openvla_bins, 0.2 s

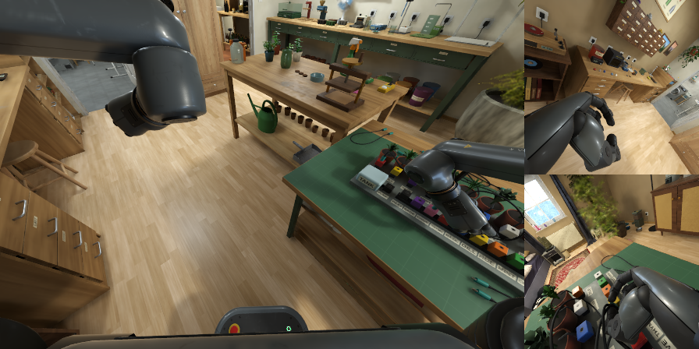R 594 126 479, 84 29 46, -3 87 -49, 1, tips 17 33 108, 25 58 109, 6 44 75, -13 40 67. L -254 -150 386, -21 -39 90, 90 -43 3, 5, tips 17 -31 108, 25 -61 109, 6 -44 75, -13 -40 66. Base. Head -1 47. Camera 527, 0 -68 -74

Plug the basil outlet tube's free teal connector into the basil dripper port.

128 128 128 128 128 128 0 128 129 128 128 126 128 128 128 128 128 128 128 128 128 128 128 128 128 12 128 128 128 128 128 128 128 128 128 128 128 128 128 128 128 128 128
